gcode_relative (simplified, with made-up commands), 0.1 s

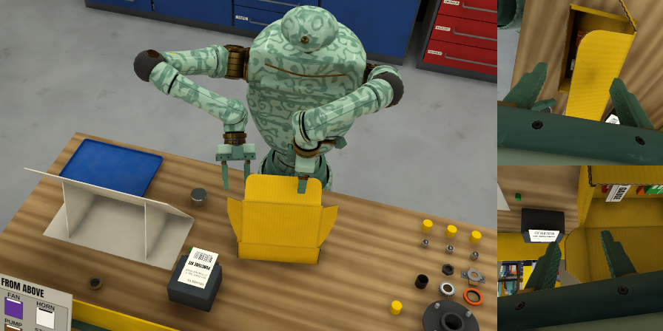R 520 -137 160, 72 19 -67, -35 93 -11, 50. L 551 50 283, -11 -1 -99, 99 9 -11, 78. Base. Camera 1490 83 1359, -65 -12 -75, -20 98 1

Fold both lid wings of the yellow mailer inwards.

T1 G91 G1 X0.6 Y-0.4 Z0.3 A-0.2 B0.2 C0.3 S50.2
T2 G91 G1 X-1.7 Y3.9 Z-0.2 A0.0 B-0.7 C1.0 S78.1
